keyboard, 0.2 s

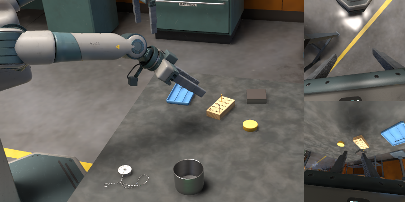R 74 756 1235, 70 69 17, -24 1 97, 50. L -95 798 1835, 0 100 0, -48 0 88, 128. Camera 887, -5 54 84, 100 9 0

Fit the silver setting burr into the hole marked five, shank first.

R> a1 r1
